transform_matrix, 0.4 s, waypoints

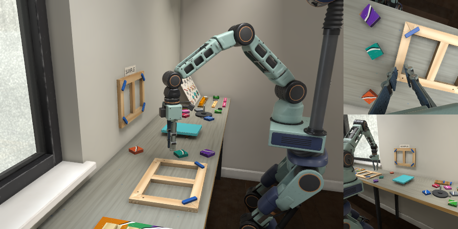R 489 338 898, -1 1 -100, -60 80 1, 24. Base. Camera 104 1391 1362, 33 -90 -28, -94 -35 1
matrix: -0.797 -0.604 -0.008 0.489 -0.604 0.797 0.011 0.338 -0.001 0.014 -1.000 0.898; gripper: 0.024
base: 0.000 0.000 0.000

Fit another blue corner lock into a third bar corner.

matrix: -0.869 -0.495 -0.004 0.565 -0.495 0.869 0.010 0.216 -0.002 0.011 -1.000 0.898; gripper: 0.025
